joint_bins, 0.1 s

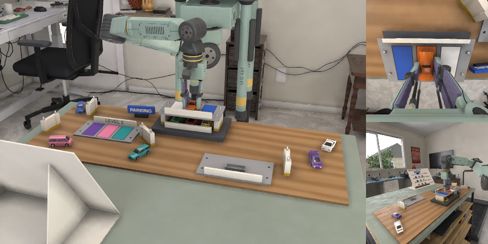R joints 66 106 -66 134 -62 95 72, 530 33 102, 0 0 -100, 1 -100 0, 29. Torso joints 619. Base. Camera 1725 356 646, -86 -26 -45, -28 96 -1

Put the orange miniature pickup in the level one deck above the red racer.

128 128 128 128 128 128 128 94 128 128 128 128
